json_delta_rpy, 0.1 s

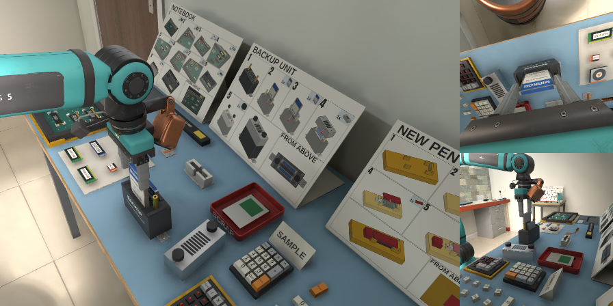R 565 -148 151, 0 0 -100, 36 93 0, 69. Camera 186 -557 651, 70 35 -63, 50 -86 8

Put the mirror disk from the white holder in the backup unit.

{"arm": {"position": {"x": -0.2, "y": 0.0, "z": -10.3}, "grip": 0.54}}
